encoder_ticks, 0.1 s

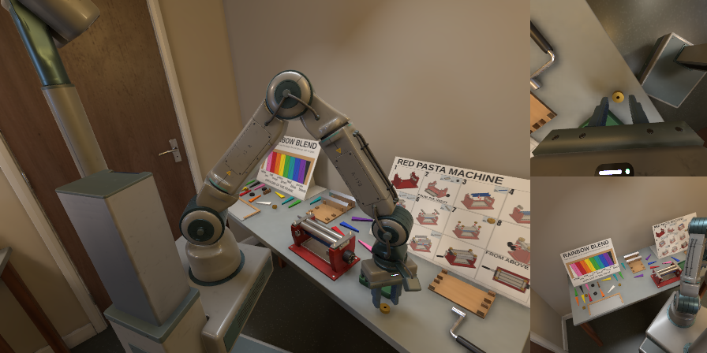R joints 63 37 -23 115 26 32 -134, 126 -450 822, 0 0 -100, -50 87 0, 36. Torso joints 491. Base. Camera -367 -414 1371, 82 42 -38, 40 -91 -13
2770,2472,1791,3359,2338,2417,527,36,491,0,0,2048

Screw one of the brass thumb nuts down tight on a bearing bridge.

2785,2497,1810,3355,2350,2394,517,36,491,0,0,2048
